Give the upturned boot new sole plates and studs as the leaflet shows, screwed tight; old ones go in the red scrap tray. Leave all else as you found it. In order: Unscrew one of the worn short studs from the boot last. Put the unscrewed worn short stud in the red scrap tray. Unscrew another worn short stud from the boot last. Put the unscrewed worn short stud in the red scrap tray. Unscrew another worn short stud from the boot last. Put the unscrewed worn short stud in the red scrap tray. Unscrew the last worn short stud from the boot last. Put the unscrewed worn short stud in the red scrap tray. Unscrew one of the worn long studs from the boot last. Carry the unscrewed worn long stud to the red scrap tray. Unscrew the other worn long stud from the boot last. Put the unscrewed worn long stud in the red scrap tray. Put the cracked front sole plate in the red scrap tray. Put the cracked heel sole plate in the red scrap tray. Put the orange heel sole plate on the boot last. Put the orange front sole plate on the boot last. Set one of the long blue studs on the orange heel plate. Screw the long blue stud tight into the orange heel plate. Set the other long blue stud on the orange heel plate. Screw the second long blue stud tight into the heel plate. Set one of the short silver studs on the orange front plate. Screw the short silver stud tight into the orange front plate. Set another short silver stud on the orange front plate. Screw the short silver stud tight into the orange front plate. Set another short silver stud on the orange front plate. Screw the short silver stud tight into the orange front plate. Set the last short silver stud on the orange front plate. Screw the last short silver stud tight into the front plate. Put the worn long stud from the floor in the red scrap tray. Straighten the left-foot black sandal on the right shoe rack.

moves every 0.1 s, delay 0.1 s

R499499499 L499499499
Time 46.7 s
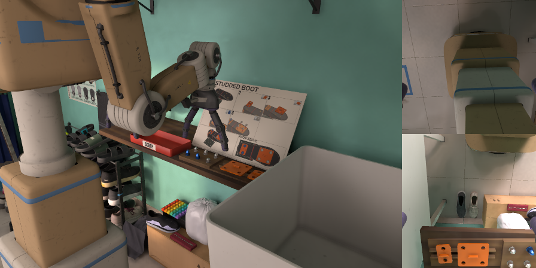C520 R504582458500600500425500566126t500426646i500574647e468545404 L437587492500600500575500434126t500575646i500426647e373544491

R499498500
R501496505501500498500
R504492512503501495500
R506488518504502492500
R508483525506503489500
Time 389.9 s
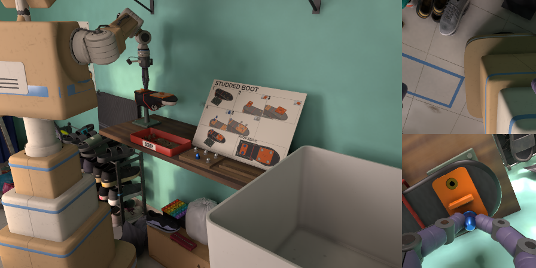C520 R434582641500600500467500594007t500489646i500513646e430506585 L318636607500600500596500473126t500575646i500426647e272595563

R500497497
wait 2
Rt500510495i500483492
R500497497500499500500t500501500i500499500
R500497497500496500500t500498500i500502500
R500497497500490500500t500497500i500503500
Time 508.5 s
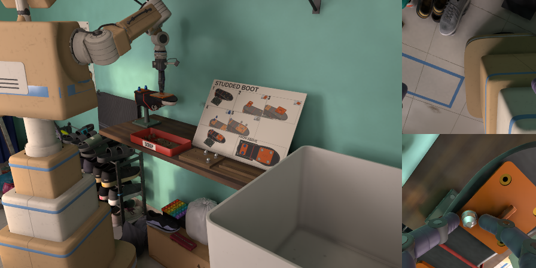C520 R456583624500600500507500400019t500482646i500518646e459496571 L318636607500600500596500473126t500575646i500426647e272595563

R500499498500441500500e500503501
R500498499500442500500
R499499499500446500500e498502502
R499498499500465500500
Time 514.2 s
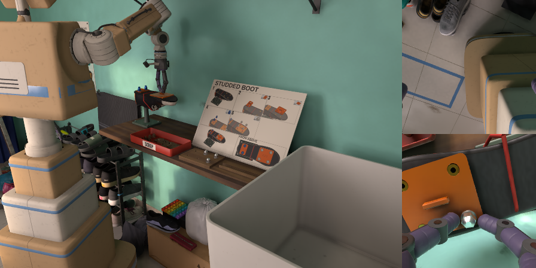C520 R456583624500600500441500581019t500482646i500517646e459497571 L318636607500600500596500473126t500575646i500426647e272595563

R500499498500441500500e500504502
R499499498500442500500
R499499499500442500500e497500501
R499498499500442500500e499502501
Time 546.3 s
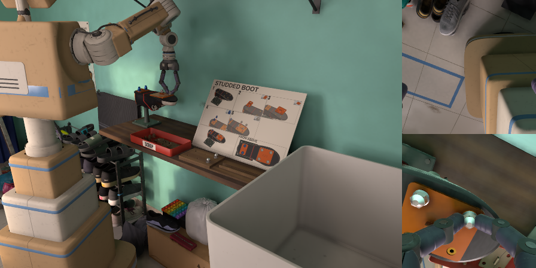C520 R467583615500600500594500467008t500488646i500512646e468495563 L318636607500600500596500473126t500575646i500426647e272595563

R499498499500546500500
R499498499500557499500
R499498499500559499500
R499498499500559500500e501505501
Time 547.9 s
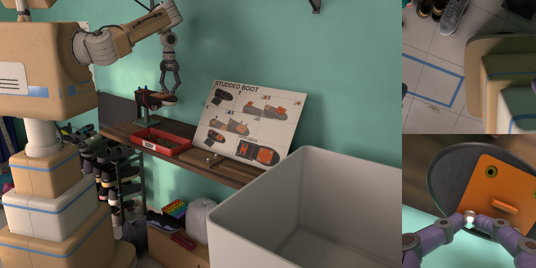C520 R467583615500600500411500546008t500488646i500512646e471499563 L318636607500600500596500473126t500575646i500426647e272595563

R499498499500558500500e498500502
R499498499500560500500e498500502
R499498499500560500500e498500502
R499498499500559500500e498499501
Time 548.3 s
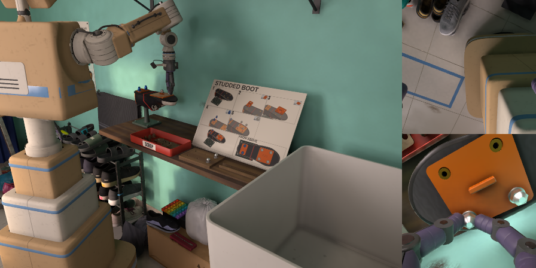C520 R467583615500600500467500595008t500488646i500512646e471499563 L318636607500600500596500473126t500575646i500426647e272595563

R499498499500560500500
R499498499500560500500e500504502
R499498499501554500500
R499498499501535500500
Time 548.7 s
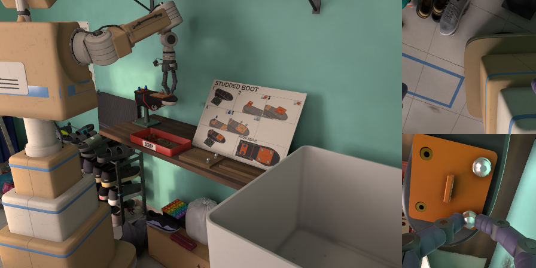C520 R467583615500600500560500580008t500488646i500512646e471500563 L318636607500600500596500473126t500575646i500426647e272595563

R499498499500513500500
hold
hold
Rt500514494i500480491
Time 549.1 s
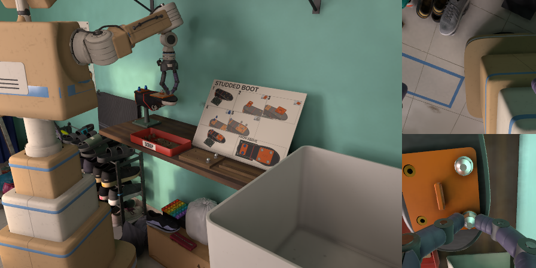C520 R467583615500600500575500566008t500488646i500512646e472501563 L318636607500600500596500473126t500575646i500426647e272595563

Rt500505498i500493497
R499498499500496500500t500499500i500501500
R499498499500489500500t500497500i500503500
R499498499500471500500t500496500i500503500
R499498499500453500500
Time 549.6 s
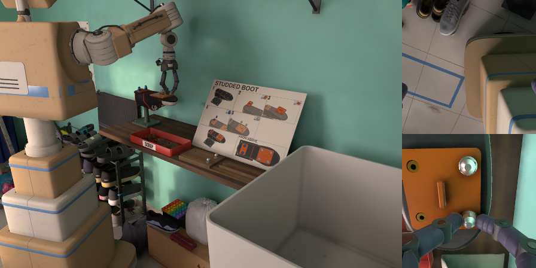C520 R467583615500600500566500575013t500485646i500515646e471501563 L318636607500600500596500473126t500575646i500426647e272595563

R499498499500444500500e495491500
R499498499500442500500t500499500i500501500
R499498499501442500500t500499500i500501500
R499498498501442500500t500499500i500501500
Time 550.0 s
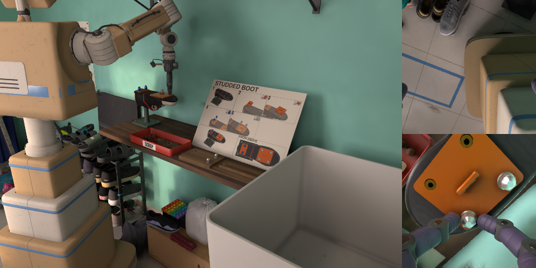C520 R467582615500600500501500600017t500483646i500516646e470498563 L318636607500600500596500473126t500575646i500426647e272595563

R500498498500443500500
R500499499500442500500i500501500e496499503
R499499500500442500500
R499499499500441500500e499502502
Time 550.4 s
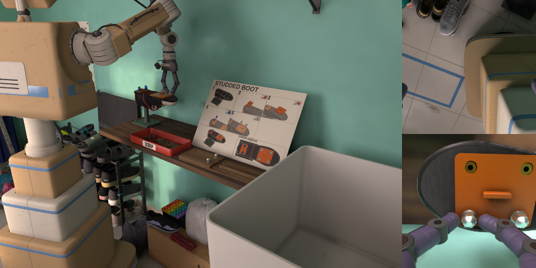C520 R467583615499600500419500558019t500482646i500517646e469495562 L318636607500600500596500473126t500575646i500426647e272595563

R499498499500441499500
R499499498500441500500e500502501
R499498499500441500500e500504502
R499499499500441500500
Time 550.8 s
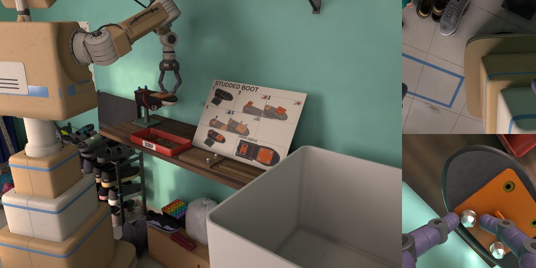C520 R467582615500600500403499476019t500482646i500518646e469495563 L318636607500600500596500473126t500575646i500426647e272595563

R499499499501443500500e498500502
R499498499501442500500
R500498499500441500500e499502502
R499498498500441499500e500504503
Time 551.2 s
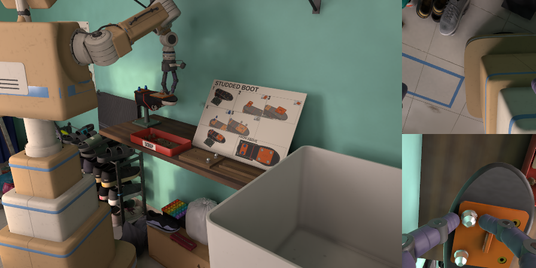C520 R467582615500600500455500411019t500482646i500518646e469495562 L318636607500600500596500473126t500575646i500426647e272595563

R499499498500441500500
R499499499500442500500e499501501
R499499499501441500500
R499499499500442500500e499501501
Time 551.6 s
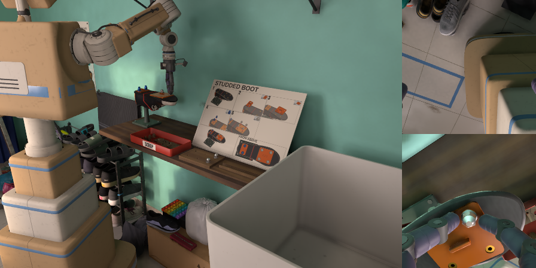C520 R467583615500600500539500408019t500482646i500518646e469496563 L318636607500600500596500473126t500575646i500426647e272595563

R499498499500442500500e499502502
R499499499500446500500
R500499499500465500500
R499498499500487500500
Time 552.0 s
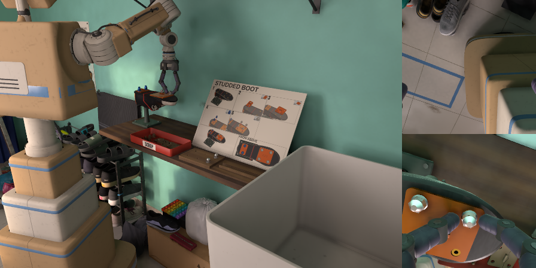C520 R467583615500600500593500463019t500482646i500518646e469495563 L318636607500600500596500473126t500575646i500426647e272595563

R499498499
hold
Rt500505500i500496500
hold
Rt500505500i500496500
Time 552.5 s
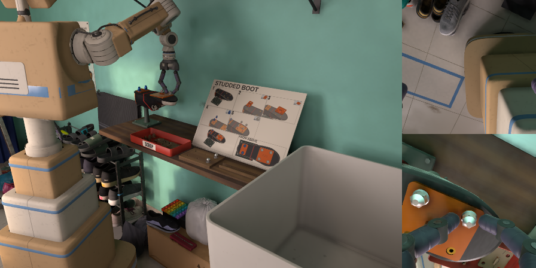C520 R467583615500600499595500468018t500483646i500517646e468495563 L318636607500600500596500473126t500575646i500426647e272595563

Ri500496500
Rt500500499i500496500
Rt500507497i500491496
Rt500515494i500481491
Rt500520490i500474485
R499498499501504500500i500475487
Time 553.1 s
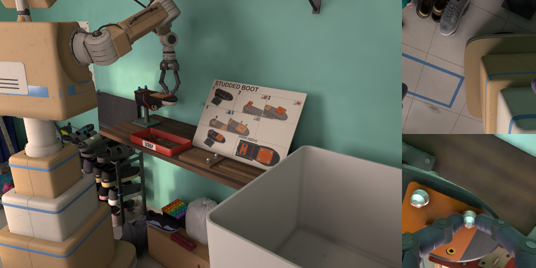C520 R467583615500600499595500468009t500487646i500513646e468495563 L318636607500600500596500473126t500575646i500426647e272595563

R499498499501524500500t500519491i500474487
R499498499500546500500i500474486
R500498499500557500500
R499498499500558500500
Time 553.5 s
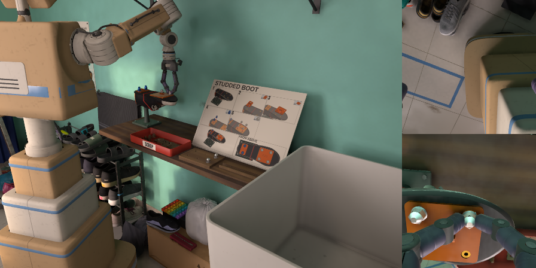C520 R467583615500600500571500430008t500488645i500512646e470497562 L318636607500600500596500473126t500575646i500426647e272595563

R499498499500559500500e500505503
R499499499499560500500
R499498498499560500500e497501503
R499498498500559500500
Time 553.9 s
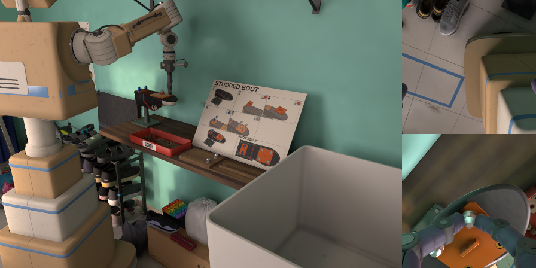C520 R467583615500600500492500400008t500488645i500512646e471499563 L318636607500600500596500473126t500575646i500426647e272595563

R499498498500560499500e498499501
R499498499500560500500e497498502
R499498499500559500500
R499498499500558500500e498500502
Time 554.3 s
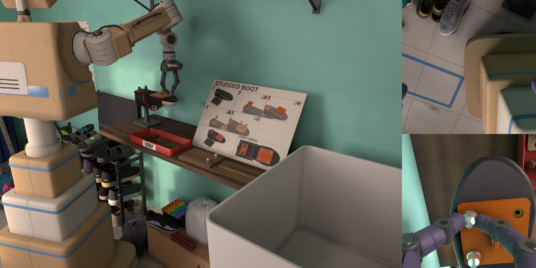C520 R467583615500600500418500442008t500488646i500512646e471499563 L318636607500600500596500473126t500575646i500426647e272595563

R499498499500560500500
R498498499500560500500e498499502
R499499499500559500500
R499498499500559500500e498499501
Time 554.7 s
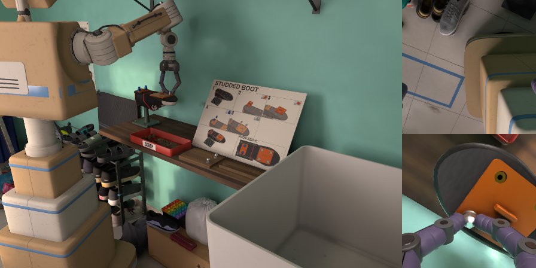C520 R467583615500600500401500515008t500488646i500512646e471499563 L318636607500600500596500473126t500575646i500426647e272595563

R499498499500560500500e497499502
R498498499500559500500e498500502
R499498499500559500500e498500502
R499499499500559500500
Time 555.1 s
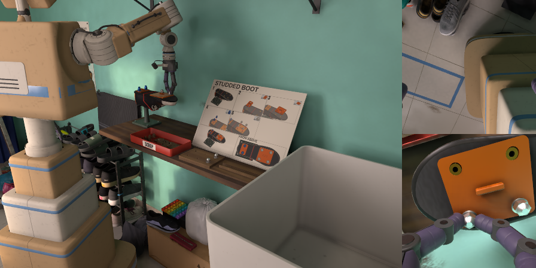C520 R467583615500600500457500590008t500488646i500512646e471499563 L318636607500600500596500473126t500575646i500426647e272595563

R499498499500560500500e499501501
R499498499501560500500
R499498499500560500500e500504502
R499498499500555500500
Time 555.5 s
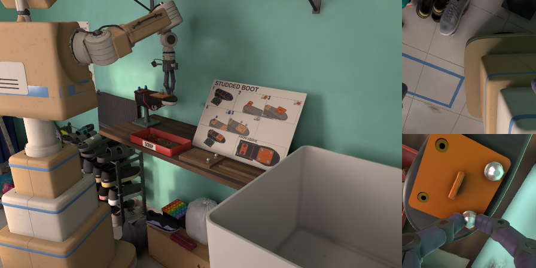C520 R467583615500600500541500591008t500488646i500512646e471500563 L318636607500600500596500473126t500575646i500426647e272595563

R499499499500536500500e498500502
hold
R499498499
hold
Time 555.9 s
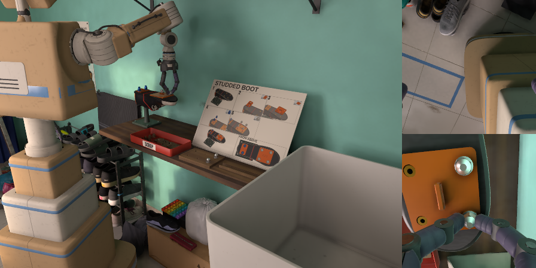C520 R467583615500600500575500566008t500488646i500512646e471500563 L318636607500600500596500473126t500575646i500426647e272595563

Rt500514494i500480491
Rt500505498i500493497
R499498499500499499500t500499500i500501500
R499498499500496500500t500497500i500503500
R499498499500490500500t500496500i500503500
R500498499500471500500
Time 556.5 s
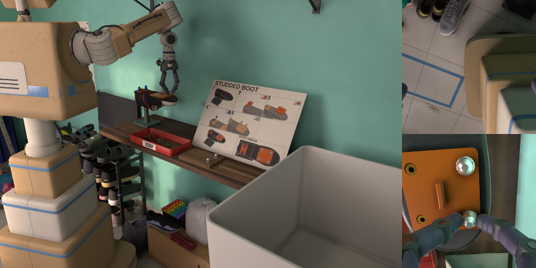C520 R467583615500600500572500569013t500485646i500515646e471500563 L318636607500600500596500473126t500575646i500426647e272595563

R499498499500453500500
R499498499500444500500t500499500i500501500
R499498499501442500500t500499500i500501500e495491500
R499498499500442500500t500499500i500501500
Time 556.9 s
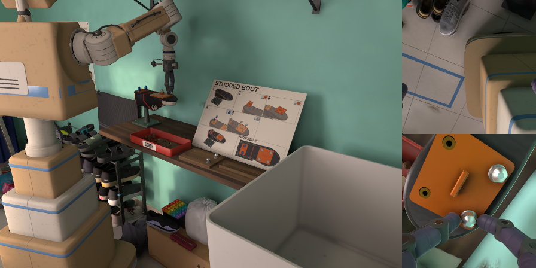C520 R467583615500600500512500599017t500483646i500517646e470498563 L318636607500600500596500473126t500575646i500426647e272595563

R499498499500442500500t500499500
R499499499500442500500e499500501
R499499499500442500500i500501500
R500499498500441500500e500503502
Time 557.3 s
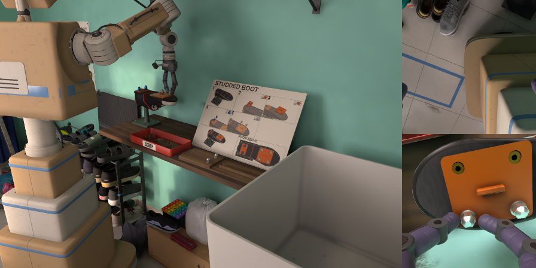C520 R467583615500600500434500575019t500482646i500517646e469495563 L318636607500600500596500473126t500575646i500426647e272595563

R499498499500441500500
R499499499500442500500e500503501
R499498499501441500500
R499499499500441500500e499501501
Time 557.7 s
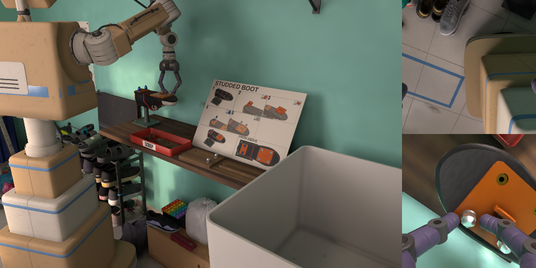C520 R467583615500600500400500498020t500482646i500518646e469496563 L318636607500600500596500473126t500575646i500426647e272595563

R499498499500441500500e499502502
R499499499500441500500
R499498499500441500500e498501502
R499498499501442499500
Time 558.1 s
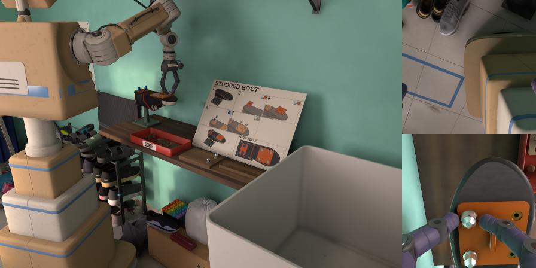C520 R467583615499600500437499422020t500482646i500518646e469495563 L318636607500600500596500473126t500575646i500426647e272595563

R500499499501441500500e499501502
R499498499500442500500e499503503
R499499498500441500500
R499499499500442500500e499501501
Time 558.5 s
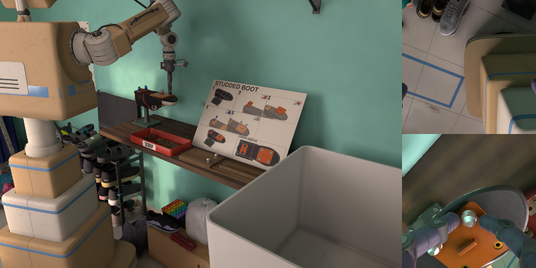C520 R467583615500600500507500400020t500482646i500518646e469496563 L318636607500600500596500473126t500575646i500426647e272595563

R499498499500441500500e499502502
R499499499500441500500
R499499499501446500500e499501502
R499499499501466500500
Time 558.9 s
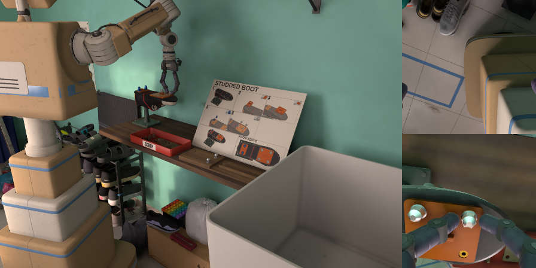C520 R467583615500600500586500449020t500482646i500518646e469495563 L318636607500600500596500473126t500575646i500426647e272595563

hold
R500498499500498500500
hold
R499498499
Rt500505500i500496500
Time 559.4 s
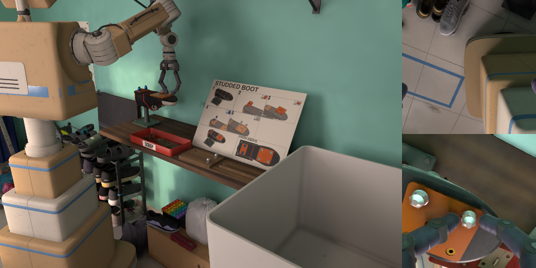C520 R467583615500600500595500468020t500482646i500518646e469496562 L318636607500600500596500473126t500575646i500426647e272595563

hold
Rt500505500i500496500
Rt500505500i500496500
Rt500500499i500496500
Rt500504498i500495498
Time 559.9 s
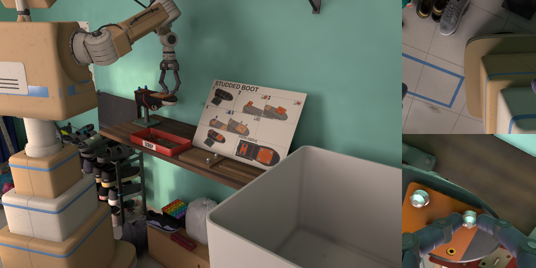C520 R467583615500600500595500468011t500487647i500514647e469495562 L318636607500600500596500473126t500575646i500426647e272595563

Rt500513494i500483492
Rt500521490i500473485
R499498499500504500500t500523488i500470483
R499498499500524500500
R499498499500546500500
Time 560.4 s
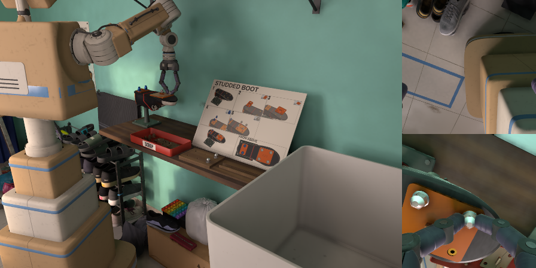C520 R467583615500600500592500462008t500488645i500512646e469496563 L318636607500600500596500473126t500575646i500426647e272595563

R500498498500557500500t500521489
R499498498500560500500
R499498498500559499500e499505504
R499498499500560500500e497499503
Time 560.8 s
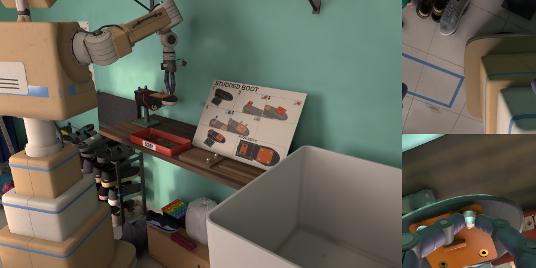C520 R467583615500600500534500406008t500488645i500512646e471499563 L318636607500600500596500473126t500575646i500426647e272595563

R499498499500559500500
R499498498500559500500e497500503
R499498498500559500500e497498502
R499498499500559500500
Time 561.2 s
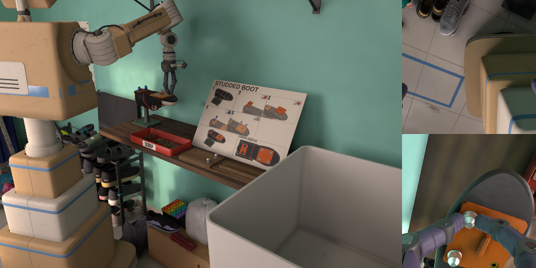C520 R467583615500600500459500409008t500488645i500512646e471499563 L318636607500600500596500473126t500575646i500426647e272595563

R499498499500559500500e498500502
R499498499500559500500
R498498499500560500500e497500503
R498498499500559500500
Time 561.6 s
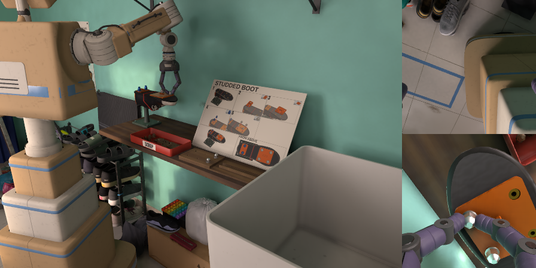C520 R467583615500600500402500482008t500488645i500512646e471499563 L318636607500600500596500473126t500575646i500426647e272595563

R498498499500560500500e498500502
R499498499500561500500e498498501
R499498499500560500500e497498502
R499498499500560500500e498499501
